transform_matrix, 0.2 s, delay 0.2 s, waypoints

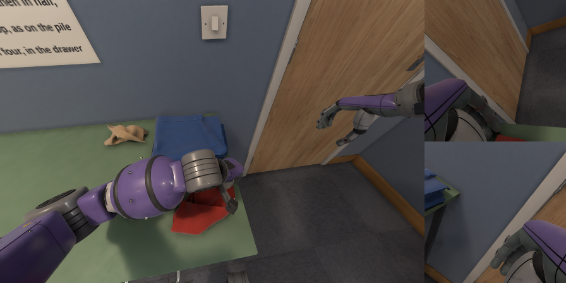R 405 -378 968, -1 7 -100, 99 10 0, 51, tips 15 14 124, 21 80 126, 4 80 126, -13 80 121. L 370 -98 802, -2 3 -100, -61 79 4, 36, tips 15 -21 124, 21 -72 125, 4 -72 126, -13 -73 122. Base. Head -9 49. Camera 182 -12 1245, 65 -10 -75, -15 -99 0
right matrix: -0.102 0.995 -0.007 0.405 0.992 0.102 0.072 -0.378 0.073 0.001 -0.997 0.968; gripper: 0.051; thumb: 0.015 0.014 0.124; index: 0.021 0.080 0.126; middle: 0.004 0.080 0.126; ring: -0.013 0.080 0.121
left matrix: -0.789 -0.614 -0.022 0.370 -0.614 0.789 0.028 -0.098 0.000 0.035 -0.999 0.802; gripper: 0.036; thumb: 0.015 -0.021 0.124; index: 0.021 -0.072 0.125; middle: 0.004 -0.072 0.126; ring: -0.013 -0.073 0.122
base: 0.000 0.000 0.000
head: -0.152 0.851

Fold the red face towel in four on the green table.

right matrix: -0.109 0.994 -0.007 0.405 0.991 0.109 0.073 -0.378 0.073 0.002 -0.997 0.968
left matrix: -0.789 -0.614 -0.020 0.370 -0.614 0.789 0.027 -0.098 -0.001 0.034 -0.999 0.794; index: 0.021 -0.073 0.125
head: -0.165 0.851
